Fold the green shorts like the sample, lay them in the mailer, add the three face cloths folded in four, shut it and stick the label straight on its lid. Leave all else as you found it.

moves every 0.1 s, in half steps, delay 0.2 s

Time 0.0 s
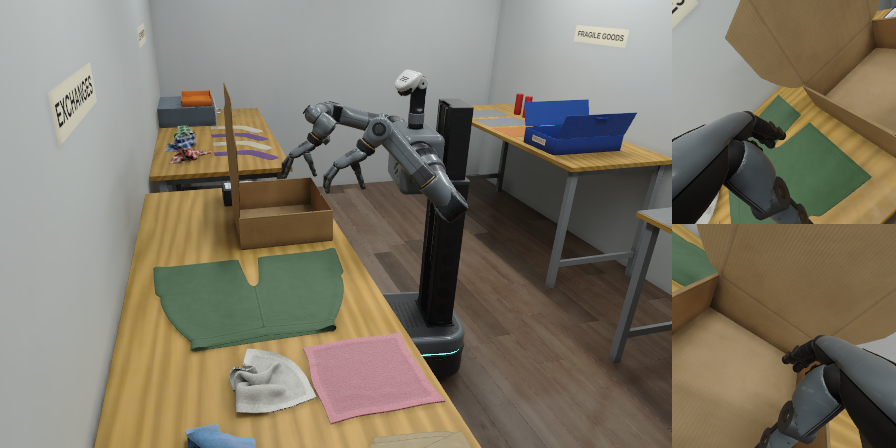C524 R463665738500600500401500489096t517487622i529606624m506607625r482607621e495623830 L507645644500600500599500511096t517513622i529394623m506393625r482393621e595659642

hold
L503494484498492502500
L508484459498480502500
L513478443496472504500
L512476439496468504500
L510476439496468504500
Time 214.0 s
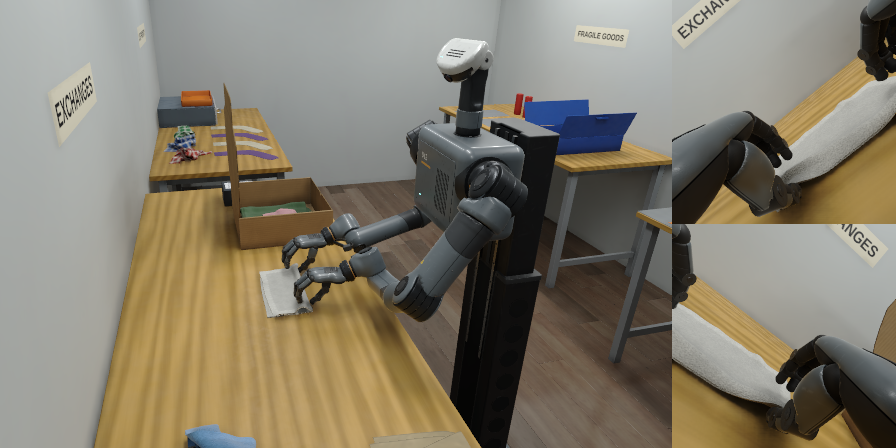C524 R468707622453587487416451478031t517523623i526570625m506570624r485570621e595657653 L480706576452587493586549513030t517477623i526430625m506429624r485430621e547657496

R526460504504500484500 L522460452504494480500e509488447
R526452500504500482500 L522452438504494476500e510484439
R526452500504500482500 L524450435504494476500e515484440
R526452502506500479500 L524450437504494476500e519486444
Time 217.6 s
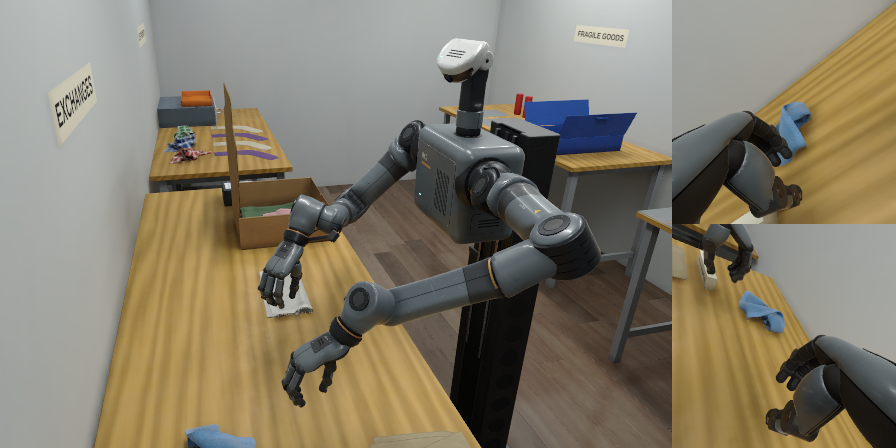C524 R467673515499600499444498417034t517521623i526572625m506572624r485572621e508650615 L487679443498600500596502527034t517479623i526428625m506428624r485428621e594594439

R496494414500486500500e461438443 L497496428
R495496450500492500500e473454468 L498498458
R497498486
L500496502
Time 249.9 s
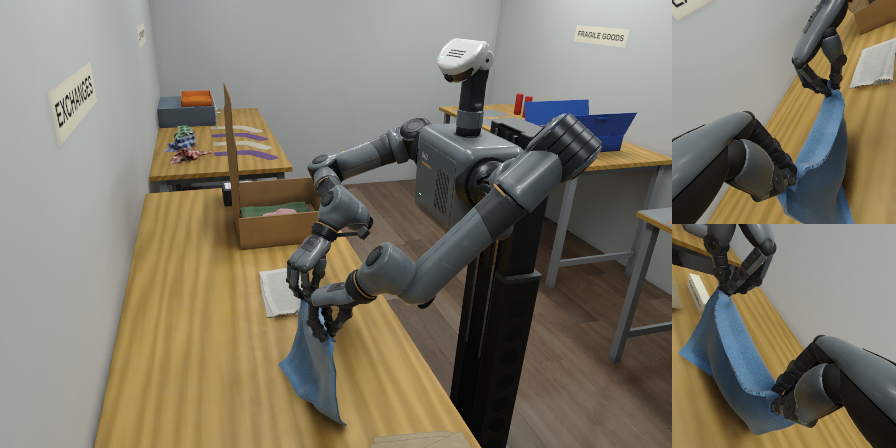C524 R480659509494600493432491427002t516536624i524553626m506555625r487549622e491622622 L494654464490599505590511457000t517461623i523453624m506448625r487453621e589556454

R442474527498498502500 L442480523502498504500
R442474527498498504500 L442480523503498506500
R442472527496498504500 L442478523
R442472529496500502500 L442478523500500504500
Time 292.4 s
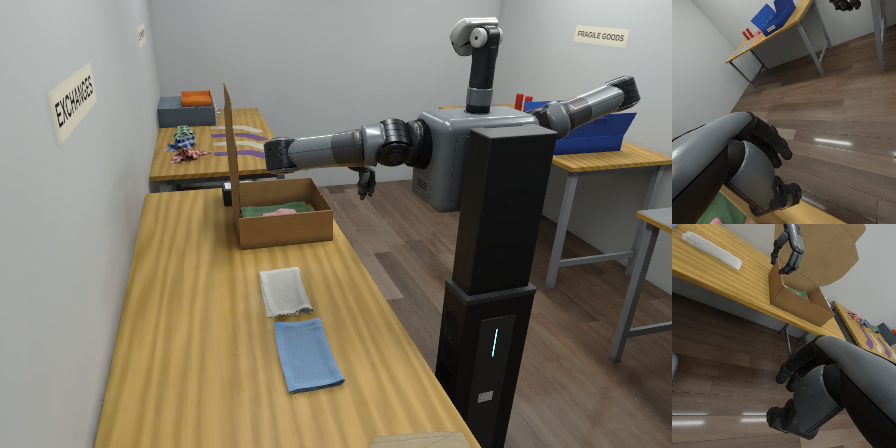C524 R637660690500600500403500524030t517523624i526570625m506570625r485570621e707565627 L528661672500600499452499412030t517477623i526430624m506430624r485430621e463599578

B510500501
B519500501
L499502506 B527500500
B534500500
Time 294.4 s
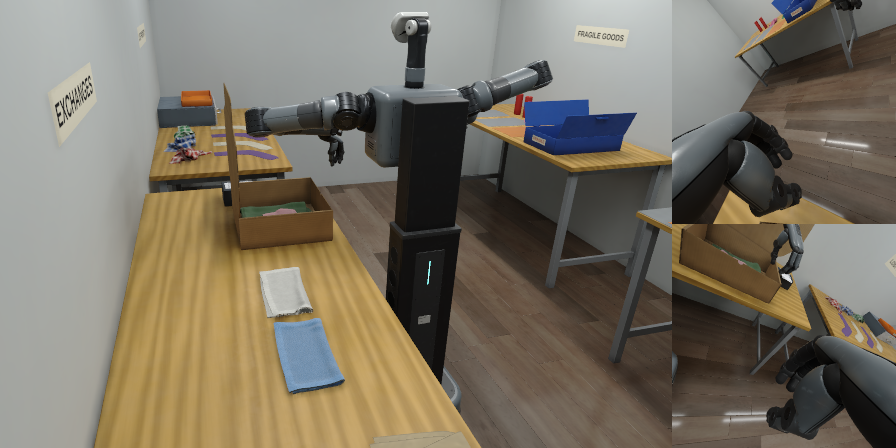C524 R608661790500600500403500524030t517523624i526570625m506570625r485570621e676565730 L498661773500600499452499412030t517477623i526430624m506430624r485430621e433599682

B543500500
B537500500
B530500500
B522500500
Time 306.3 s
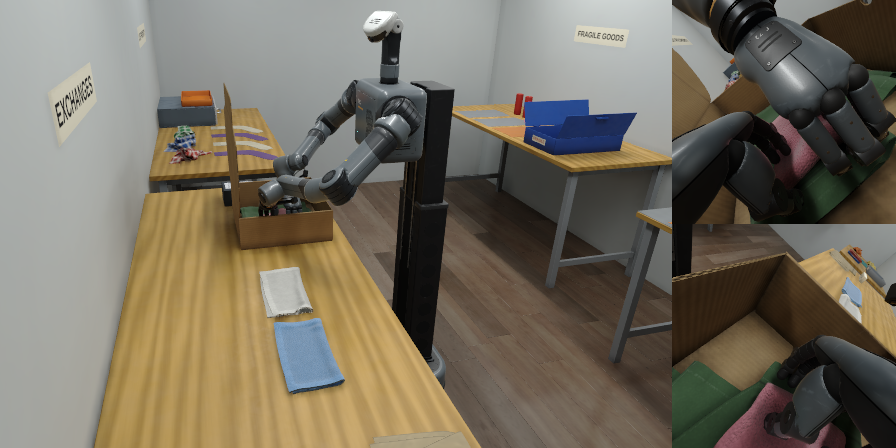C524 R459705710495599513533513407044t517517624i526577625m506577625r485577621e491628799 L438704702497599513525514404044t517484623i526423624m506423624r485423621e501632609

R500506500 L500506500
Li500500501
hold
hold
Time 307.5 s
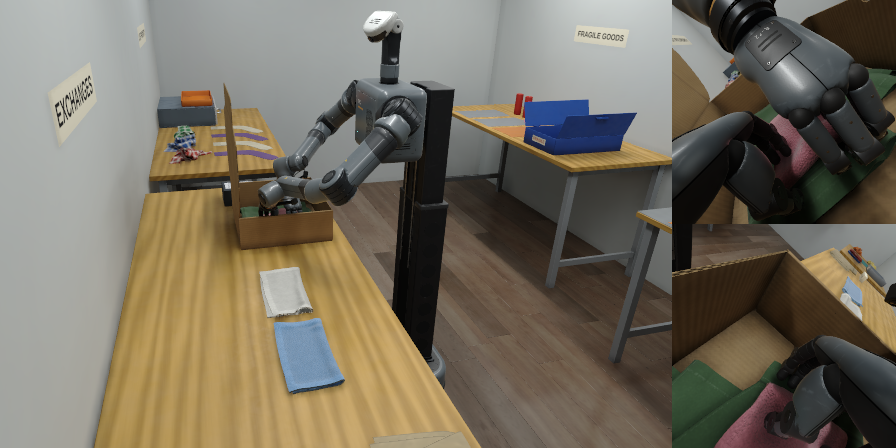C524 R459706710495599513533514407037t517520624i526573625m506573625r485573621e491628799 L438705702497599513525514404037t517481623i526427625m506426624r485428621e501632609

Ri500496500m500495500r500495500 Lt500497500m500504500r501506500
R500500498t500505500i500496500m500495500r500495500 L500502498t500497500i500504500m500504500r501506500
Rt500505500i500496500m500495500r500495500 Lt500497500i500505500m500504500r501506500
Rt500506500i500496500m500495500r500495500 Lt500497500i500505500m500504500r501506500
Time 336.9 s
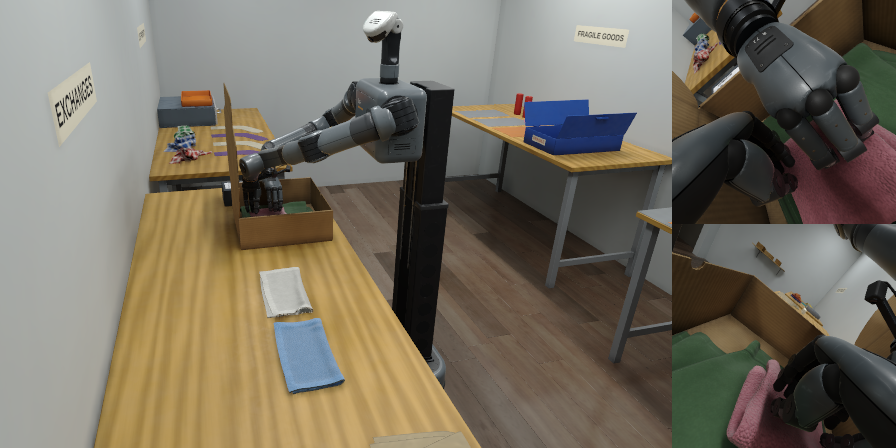C524 R441699730507596471524470408008t517534623i525559624m506559625r486559621e498625805 L421699725504598483525483405008t517465623i525441625m506441625r486441621e482614652

R496446539516500504500t500493501i501508501m500508500r499507500 L491446531508500501500t500507500i501494500m500493500r499493500
R498434544518500504500t500488500i501513500m500513500r499510500 L491434537508500501500t500512500i501488500m500488500r499488500e490466503
R500440542518500504500t500484500i502516500m500514500r499515500 L495440535508500503500t500516500i501484500m500484500r499484500
R498464526512500503500t500486500i501514500m500514500 L496462520t500515500i501485500m500485500r499489500
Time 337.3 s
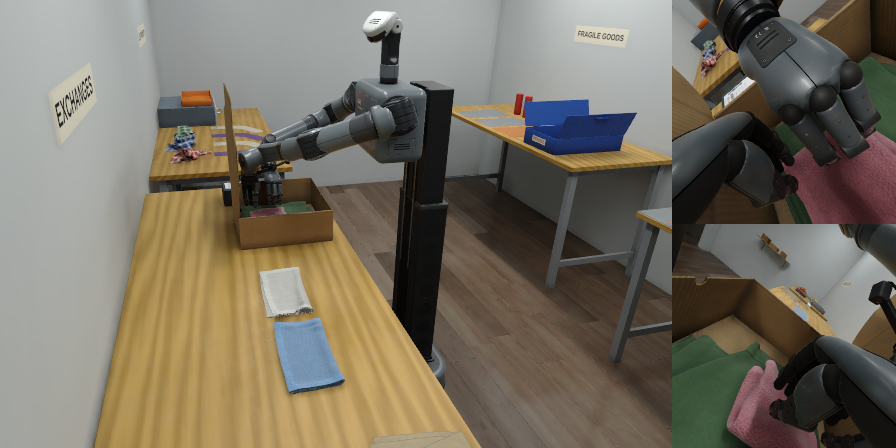C524 R440690737505598481525480405022t517528624i525566625m506567625r486566621e499615811 L419690730504599488525487404020t517471624i525435625m506435625r486434621e480609652

Rr499510500 Lr499491500
hold
L498502498
hold
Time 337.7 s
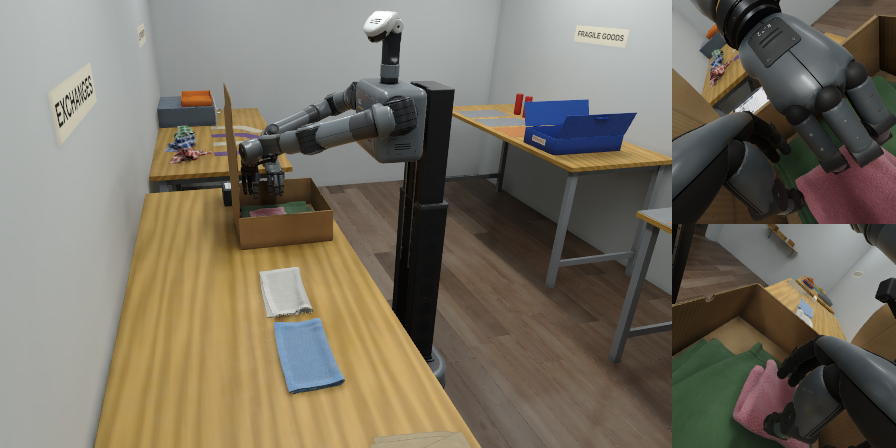C524 R440685740503599486525486404049t517514624i527580625m506580625r485579621e499610813 L419685733502599490525490404049t517486624i527420625m506420625r485421621e480607652

hold
R502508500e500508500 L502510500e500510500
R500526500e500526500 L500528500e500528500
R498542500e500540500 L500542500e500542500
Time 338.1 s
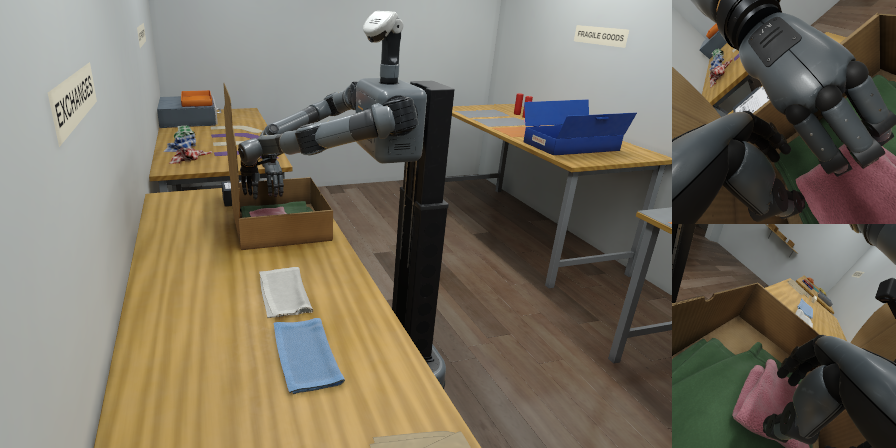C524 R440686740503599486525486404050t517514624i527580625m506580625r484580621e499611813 L419686733502599490525490404050t517486623i527420625m506420625r484420621e480608652

R498546500e500544500 L500544500e500544502
R500540498e500540500 L500540500e500540502
R502528498e500532502 L500530500e498532498
R502512500
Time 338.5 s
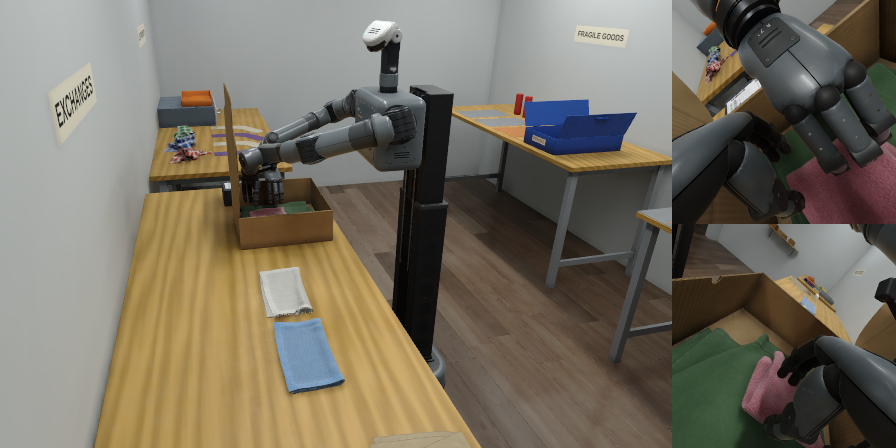C524 R440695740503599486525486404050t517514624i527580625m506580625r484580621e499620812 L418695733503599490525489404050t517486624i527420625m506420625r484420621e480617652

hold
hold
hold
hold
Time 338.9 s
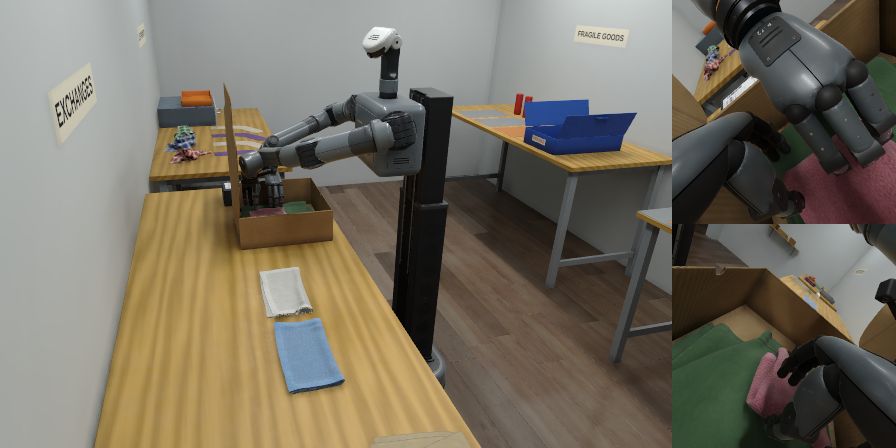C524 R440697740503599486525486404050t517514624i527580625m506580625r484580621e499622813 L419697733502599490525490404050t517486624i527420625m506420625r484420621e480619652

R500510498502500500500 L500512500502500500500
R500522498504500502500 L500520500504500500500
R500526500504500502500 L502524500504500502500
R502524500504500502500 L500522500504500502500
R502524498504500502500 L500524500504500502500
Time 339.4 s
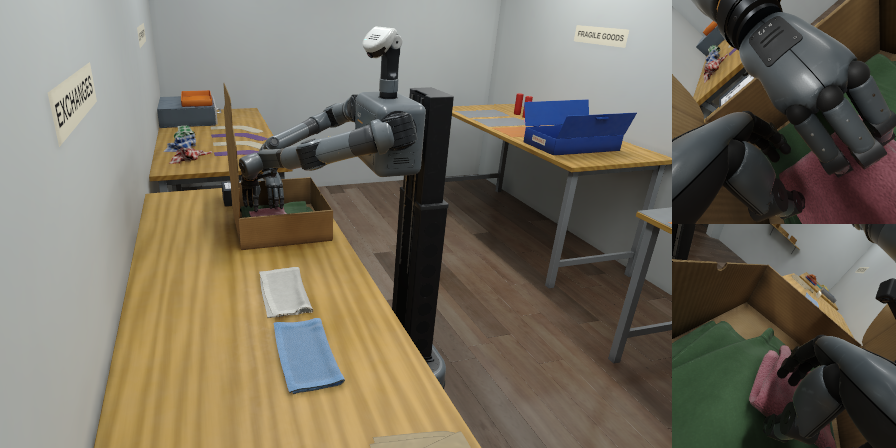C524 R440700740503599488525488404050t517514624i527580625m506580625r484580621e498624812 L418700733502600492525491404050t517486624i527420625m506420625r484420621e481622652

R500522498504500502500 L502522500504500502500
R500514500 L500514498
R502504500502500500500
hold
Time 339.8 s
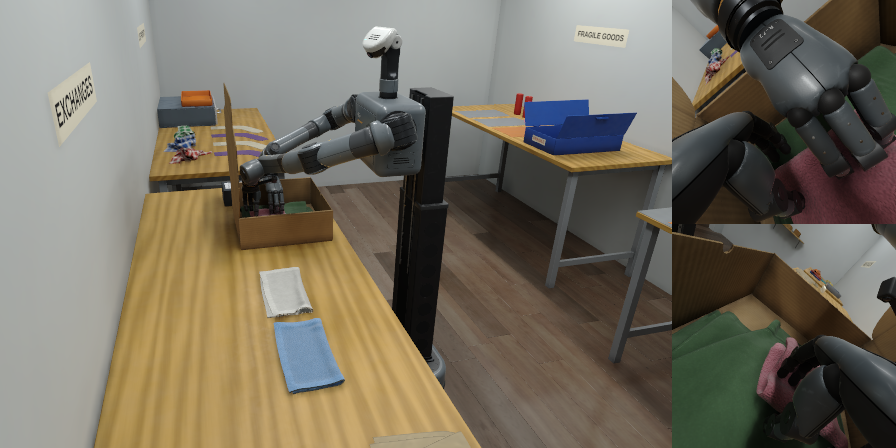C524 R440705740502600491525491404050t517514624i527580625m506580625r484580621e498626811 L419704733501600495525494403050t517486623i527420625m506420625r484420621e482624653

hold
hold
Ri500500499
Rm500499499
Lt500501500
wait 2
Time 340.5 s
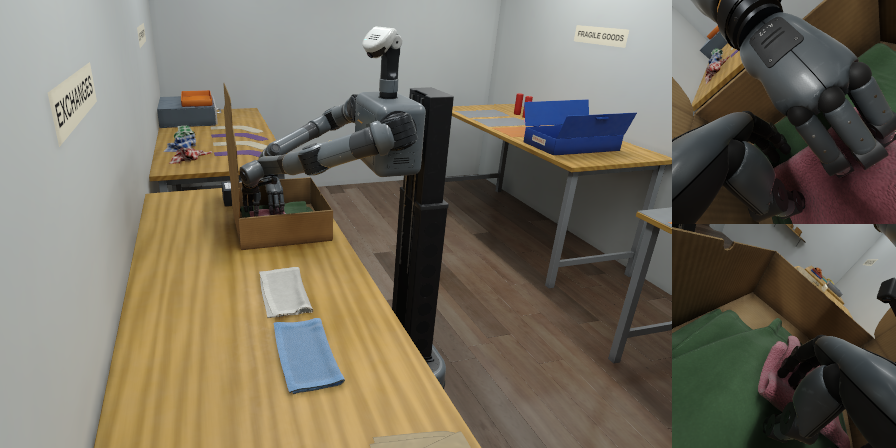C524 R440705740502600491525491404050t516514624i527580624m506580624r484580621e498626811 L418705733501600495525494403050t517487623i527420625m506420625r484420621e482624653

Rt500505500i500495501m500496501r500495500 Lt500495500i500505500m500505500r500505500
hold
Rt500505499m500496500r500495500 Lt500495500i499506500m500505500r500505500
Rt500505500i499494500m500495500r500495500 Lt500496500i499507500m500505500r501506500
Ri499494500m500495500r500495500 Lt500496500i499507500m500505500r501506500
Rt500503500i499494500m500495500r500495500 Lt500496500i499507500m500505500r501506500
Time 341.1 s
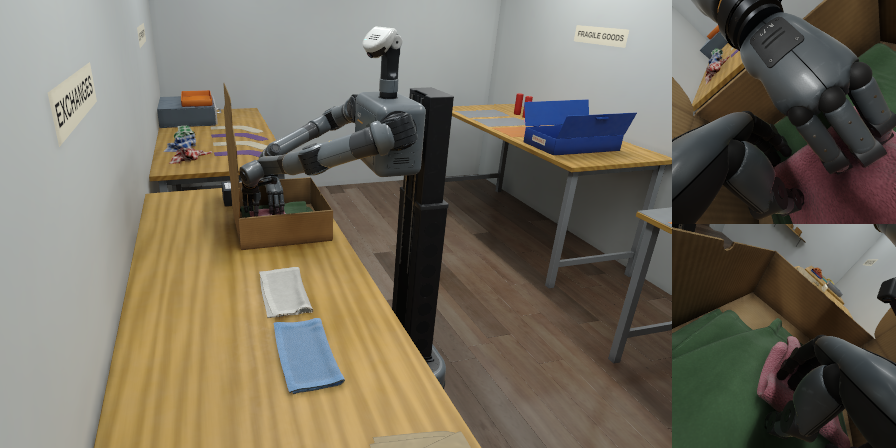C524 R441705740502600491525491404041t517519623i526576625m506577625r485575621e498626811 L418705733501600495525494403040t517482624i526426625m506425625r485426621e482624653

Rt500504500i499493500m500494500r500495500 Lt500496500i499507500m500505500r501506500
Rt500504500i499493500m500494500r500495500 Lt500496500i499507500m500505500r501506500
Rt500504500i499492499m500494499r500495500 Lt500495500i499507499m500505500r501506499
Rt500505500i499492499m500494499r500495500 Lt500495500i499508499m500506500r501506499
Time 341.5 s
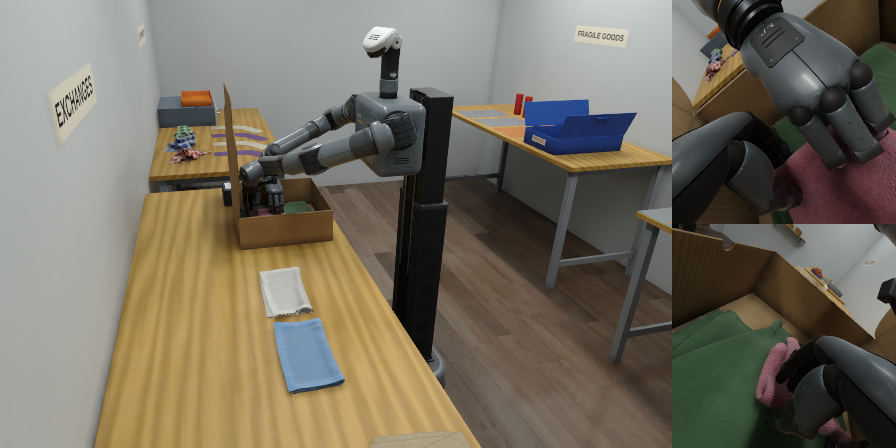C524 R441705740502600491525491404030t517523624i526569625m506571625r485569621e498626811 L418705733501600495525494403028t517478624i525435625m506432625r486434621e482624653

Ri499492500m500494500r500495500 Lt500495500i499507500m500506500r501506500
Rt500505500i499494500m500495500r500495500 Lt500494500m500506500
Rt500505500i499492499m500494500r501494500 Lt500494500i499506500m500506500r500505500
Rt500506500i499491499m500494500r501494500 Lt500493500i499507499m500506500r500506500
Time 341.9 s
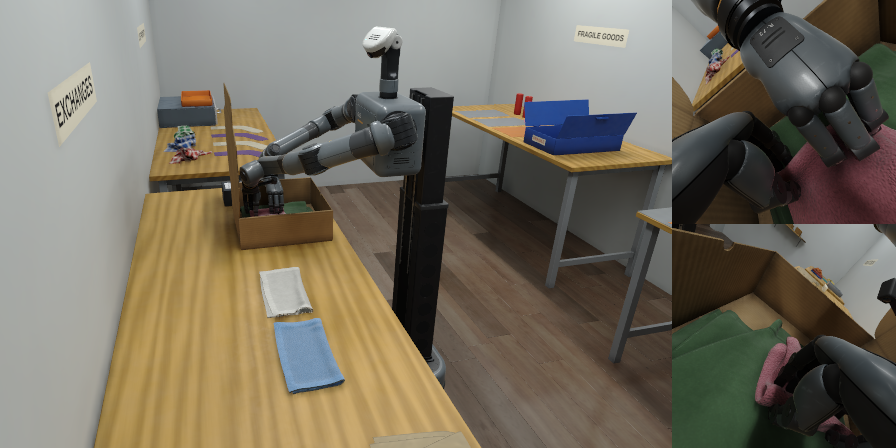C524 R441705740502600491525491404020t517528624i525562626m506566625r486564621e498626811 L418705733501600495525495403016t517473624i524443625m506439625r486441621e482624653

Rt500506499i499492499m500494499r501494499 Lt500493499i499508498m500506499r500505500
Rt501507499i499491499m500493499r501493499 Lt500492499m500506499r500505500
Rt501503499i500496499m500493499r501493499 L500500500t500496499i500504499m500506500r501506500
Ri500496498m500493499r501494499 Lm500505500
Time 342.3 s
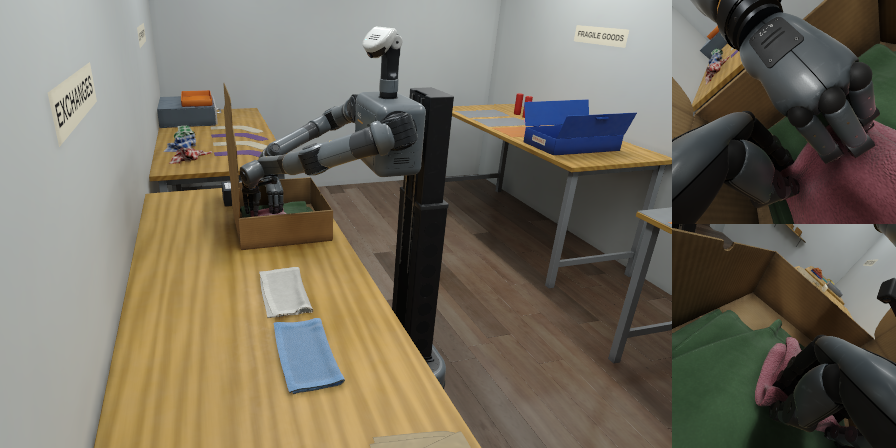C524 R441705740502600491525491404012t516530624i524557626m506561626r486559622e498626811 L419704733501600495525495403007t517470625i524446626m506446625r487447621e482624653

Rt501510498i499491497m500496498r501491499 Lt501491498i499507498m500501499
Rt503524493i499486495m500494497 Lt502476493i499514495m500504497
Rt505537486i498480491m500490495 Lt504464486i498521491m500508495
Rt506540482i498477489m500489494r501492496 Lt505461482i498524489m500510495
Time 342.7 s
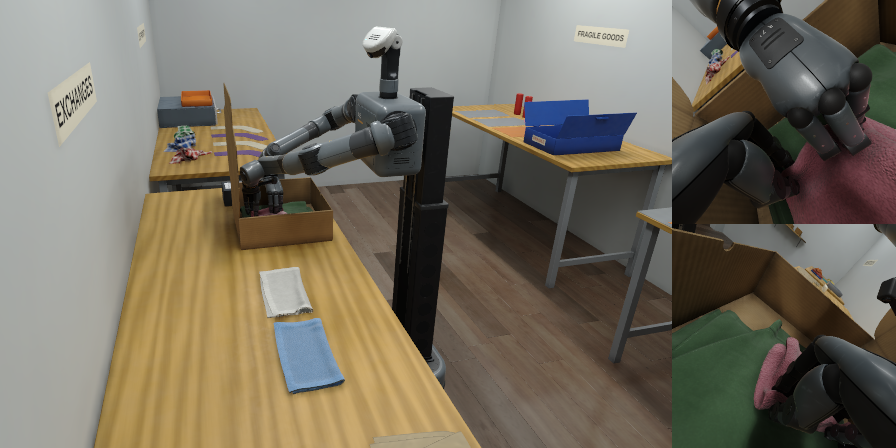C524 R440705740502600491526491404009t516529624i524551625m506558625r487553622e498626811 L419704733501600495525495403005t517470625i524447626m506449625r487453621e482624653

Ri498477489r501491496 Lt505461482
Rm500489495
Rm500489495 Li498524488m500511494
Li498525488
Rt506538482i498476488m500488494
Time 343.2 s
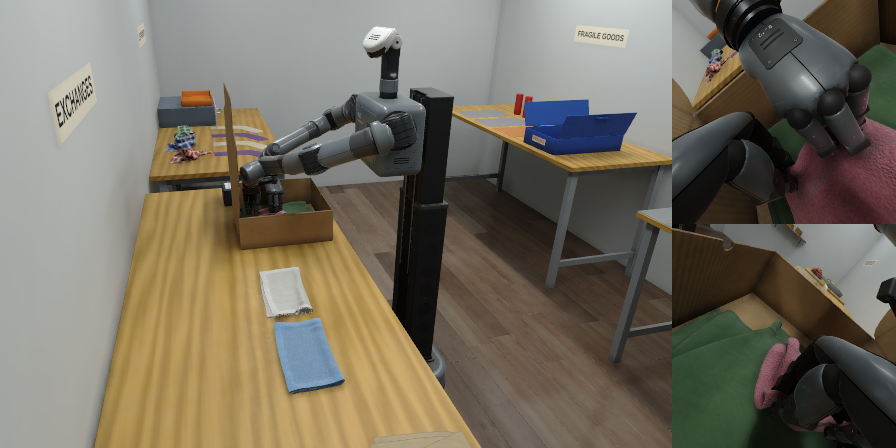C524 R440705740502600491526491404005t516533624i524552625m506557625r487551622e498626811 L419704733501600495525495403002t516467624i524446626m506449625r487453621e482624653

Lt505462482
R502496500 L500494496
R504480496496502498500 L501478492498500498500
R503468490494502497500 L501466488496500498500
R505462487492500497500 L501462486496500498500
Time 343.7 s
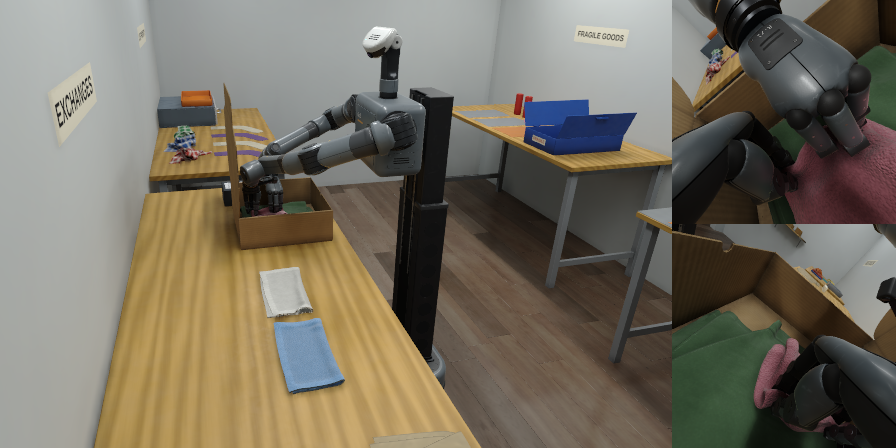C524 R441703740502599490525490404005t515533624i524553626m506556625r487551622e498625811 L419702733502600494525494403002t516466624i524446626m506449625r487453621e481623651

R505460486492500499500 L500460482496500498500
R505460486494500497500 L501460484496500498500
R505468487494500497500t506537483 L501468488496502498500e493474485
R503484494 L499482492
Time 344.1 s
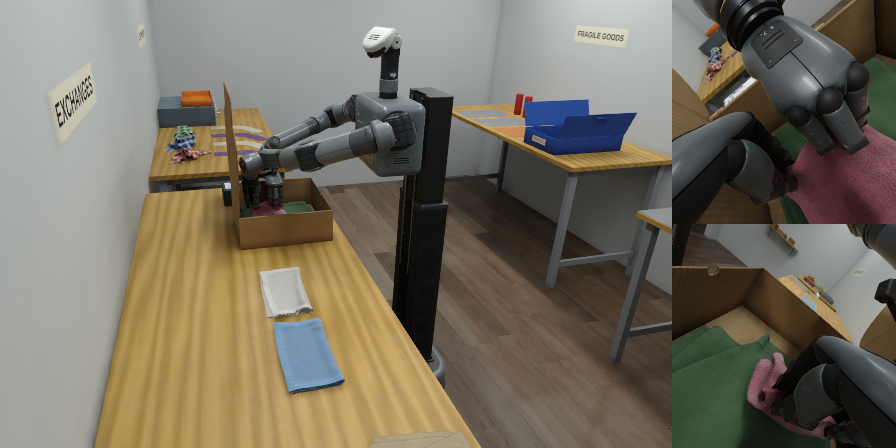C524 R441694736504599485525484404004t515534624i524553626m506556625r487550622e499623812 L419694730503600491526491404002t516466624i524446626m506449625r487453621e479619645

L500494496498500500500
hold
hold
hold
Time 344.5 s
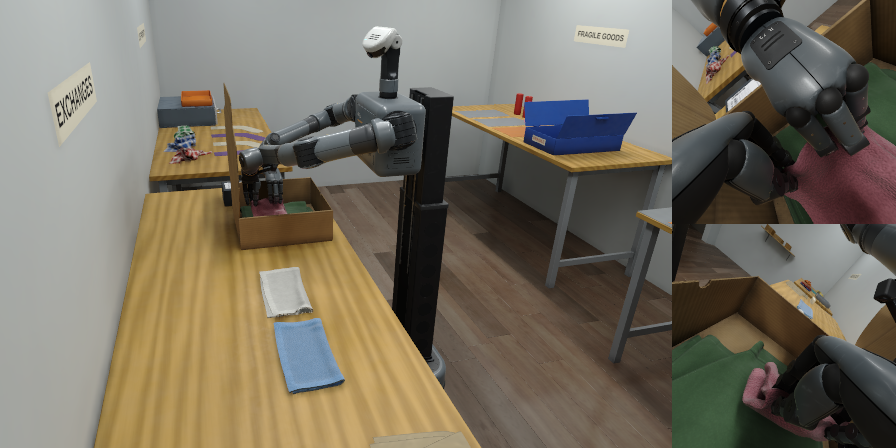C524 R441692735504598483525483405004t515534624i524553626m506557625r487550622e499622813 L420692729503599490525489404002t516466624i524446626m506449625r487453621e478616644

hold
L498500498
hold
R502500502
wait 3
